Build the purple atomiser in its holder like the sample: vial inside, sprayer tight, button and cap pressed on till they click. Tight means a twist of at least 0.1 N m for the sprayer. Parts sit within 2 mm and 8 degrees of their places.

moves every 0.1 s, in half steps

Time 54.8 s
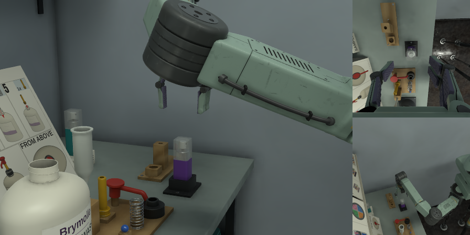C514 R505556504500600500593500462080e504515416

hold
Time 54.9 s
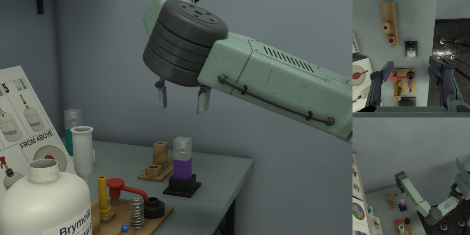C514 R505556504500600500593500462080e504515416

done
